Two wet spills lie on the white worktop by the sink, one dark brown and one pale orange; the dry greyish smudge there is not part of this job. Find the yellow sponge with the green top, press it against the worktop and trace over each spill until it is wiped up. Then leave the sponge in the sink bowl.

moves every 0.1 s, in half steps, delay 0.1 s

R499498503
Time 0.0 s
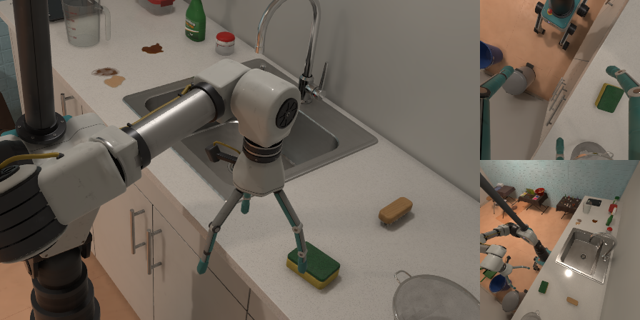C537 R519690436500600500582500557175t500404700i583548700m417548700e443631388

B500500502
B501498507
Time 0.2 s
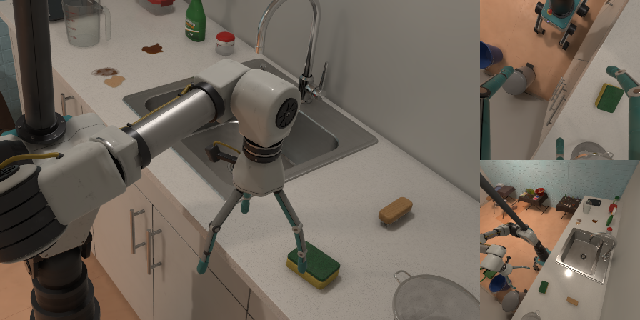C537 R519690436500600500582500557175t500404700i583548700m417548700e443631388

R502500504 B501496513
B502494521
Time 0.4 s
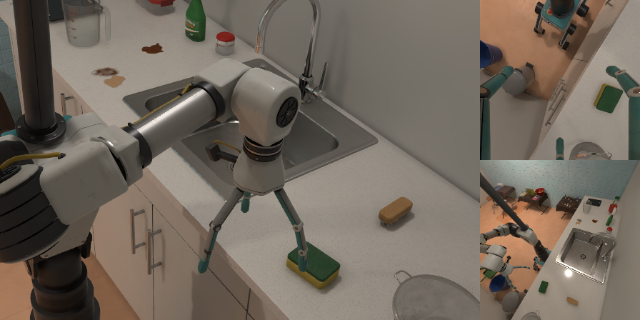C537 R520690437500600500582500558175t500404700i583548700m417548700e443631388

B502493528
B503491535
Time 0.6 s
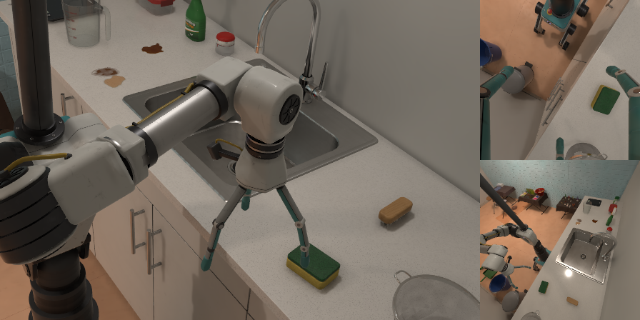C537 R521690439500600500580500560175t500404700i583548700m417548700e445631387

B503489541
B504487547
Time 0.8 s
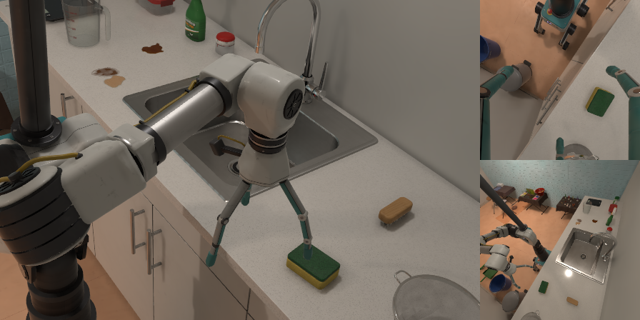C537 R522690443500600500576500564175t500404700i583548700m417548700e449631387

B505486553
B505484559
